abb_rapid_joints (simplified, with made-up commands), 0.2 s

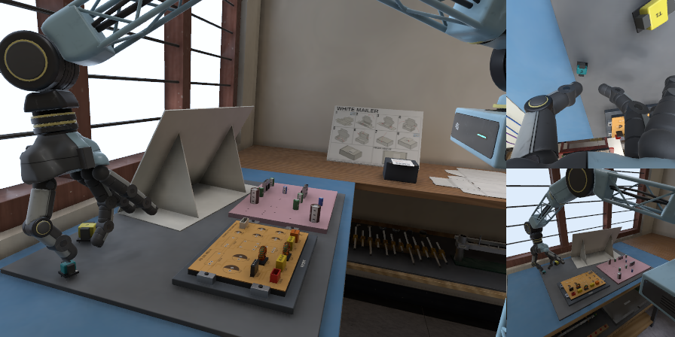R joints -32 67 -4 57 8 66 126, 769 442 73, -18 -3 -98, -15 -99 6, 28, tips 0 -27 176, 30 124 157, 0 25 178, -30 124 157. Torso joints 597. Base. Camera 347 827 330, 33 -92 -23, -94 -35 6
MoveAbsJ [-32.4,67.2,-3.6,57.2,7.8,65.5,125.9], v10, fine, tool0;
g_MoveTo 28.1;
Set_thumb [0.0,-26.8,175.6];
Set_index [30.3,124.3,157.1];
Set_middle [0.0,24.6,177.9];
Set_ring [-30.3,124.5,157.1];
Set_torso [597.0];
Set_base [0.0,0.0,0.0];

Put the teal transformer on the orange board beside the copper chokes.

MoveAbsJ [-32.1,70.3,-4.3,51.6,9.1,68.3,130.2], v150, fine, tool0;
g_MoveTo 28.2;
Set_thumb [0.0,-26.9,175.5];
Set_index [30.3,124.6,156.8];
Set_middle [0.0,24.7,177.8];
Set_ring [-30.3,124.1,157.0];
Set_base [0.2,0.0,0.0];
